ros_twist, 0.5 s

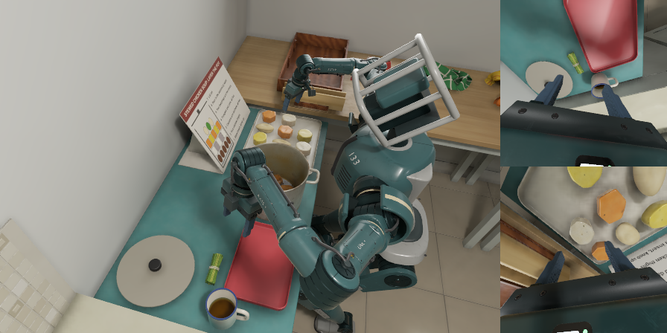R 365 -435 114, 16 -8 -98, 49 87 0, 76. L 396 300 237, 10 15 -98, -81 58 1, 74. Base. Camera 252 782 985, 16 -67 -73, -97 -26 3

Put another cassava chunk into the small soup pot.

right_twist: {linear: {x: 0.000, y: -0.003, z: -0.038}, angular: {x: 0.00, y: 0.00, z: 0.00}}
right_gripper: {position: 0.076}
left_twist: {linear: {x: 0.000, y: 0.000, z: 0.000}, angular: {x: 0.00, y: 0.00, z: 0.00}}
left_gripper: {position: 0.074}
cmd_vel: {linear: {x: 0.000, y: 0.000}, angular: {z: 0.000}}
